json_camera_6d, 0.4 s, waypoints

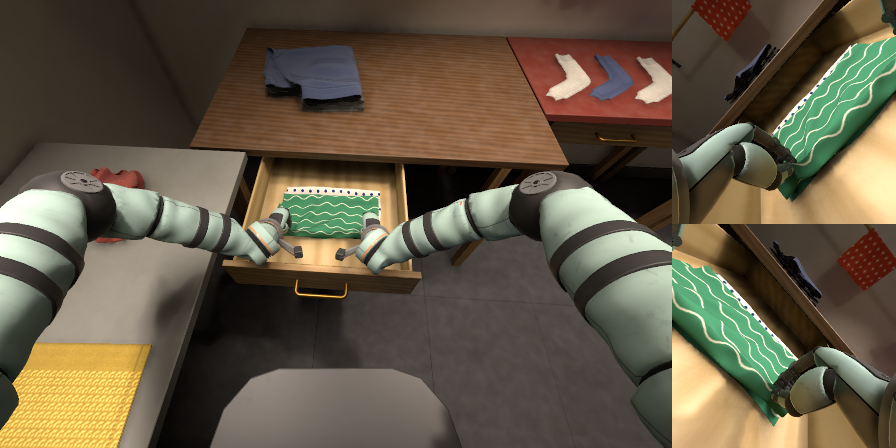R 83 22 761, 2 34 94, 7 -94 33, 0, tips 14 36 102, 17 47 105, 6 45 104. L -136 10 769, 2 34 94, -8 94 -34, 0, tips 12 -41 101, 19 -47 105, 4 -46 104. Base. Head 0 49. Camera 1320, 0 -53 -85
{"right": {"position": [0.083, 0.022, 0.761], "rotation": [-0.997, -0.062, 0.045, 0.073, -0.940, 0.334], "gripper": 0.000, "thumb": [0.014, 0.036, 0.102], "index": [0.017, 0.047, 0.105], "middle": [0.006, 0.045, 0.104]}, "left": {"position": [-0.136, 0.010, 0.769], "rotation": [0.997, 0.065, -0.041, -0.075, 0.938, -0.339], "gripper": 0.000, "thumb": [0.012, -0.041, 0.101], "index": [0.019, -0.047, 0.105], "middle": [0.004, -0.046, 0.104]}, "base": [0.000, 0.000, 0.000], "head": [-0.001, 0.849]}

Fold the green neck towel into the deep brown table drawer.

{"right": {"position": [0.084, 0.029, 0.759], "rotation": [-0.997, -0.065, 0.039, 0.074, -0.933, 0.353], "gripper": 0.000, "thumb": [0.018, 0.065, 0.085], "index": [0.016, 0.024, 0.093], "middle": [0.004, 0.036, 0.099]}, "left": {"position": [-0.138, 0.016, 0.768], "rotation": [0.997, 0.064, -0.042, -0.075, 0.935, -0.348], "gripper": 0.000, "thumb": [0.017, -0.066, 0.085], "index": [0.016, -0.023, 0.093], "middle": [0.004, -0.036, 0.099]}, "base": [0.000, 0.000, 0.000], "head": [-0.001, 0.848]}
